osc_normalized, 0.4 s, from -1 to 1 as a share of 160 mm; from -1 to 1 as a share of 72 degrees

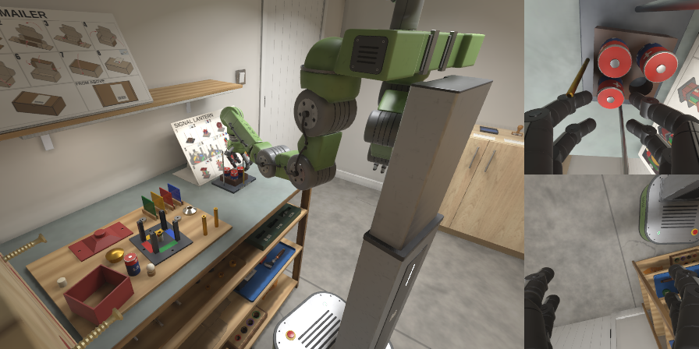R 164 -464 89, 0 0 -100, 0 100 0, 126, tips 18 -74 147, 18 74 147, -18 74 147, -18 -74 147. L 586 73 84, 10 -26 -96, 95 33 1, 41, tips 18 27 146, 18 -30 146, -18 -26 147, -18 26 147. Base. Camera -306 734 635, 66 -58 -48, -65 -76 3

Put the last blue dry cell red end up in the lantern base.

[0.000, 0.000, 0.000, 0.000, 0.000, 0.000, -1.00, 0.000, 0.000, 0.000, 0.000, 0.000, 0.000, 0.000, 0.000, 0.000, 0.000, 0.000, 0.000, 0.011, 0.237, 0.194, 0.031, 0.009, 0.009, 0.40, 0.000, 0.000, 0.000, 0.000, 0.000, 0.000, 0.000, 0.000, 0.000, 0.000, 0.000, 0.000, 0.000, 0.000, 0.000]
